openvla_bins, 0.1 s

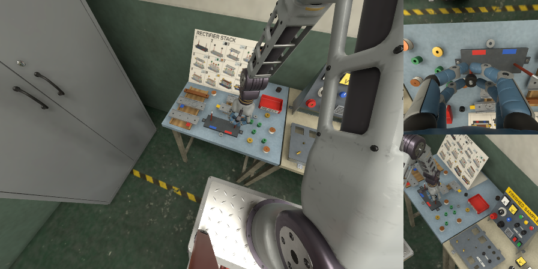R 179 -69 697, 0 48 88, -93 -32 18, 1, tips 18 -11 143, 18 6 141, -18 17 145, -18 -18 145. Camera 1502, 0 -48 -88

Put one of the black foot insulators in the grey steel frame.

128 129 130 128 128 128 2 128 128 128 128 128 128 128 128 128 128 128 128
